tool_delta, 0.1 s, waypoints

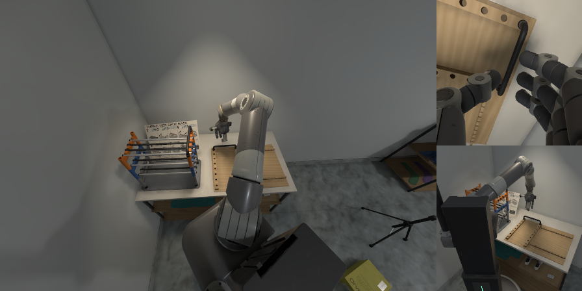R 28 846 783, -4 100 8, -35 -9 93, 20, tips 0 -23 176, 30 21 178, 0 20 178, -30 21 178. Base. Head -35 50. Camera 1061, 0 77 64, 100 0 0

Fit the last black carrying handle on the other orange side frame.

R471507561499498524501t500502500i500500500m500501500r500500500 B500500500 E503500
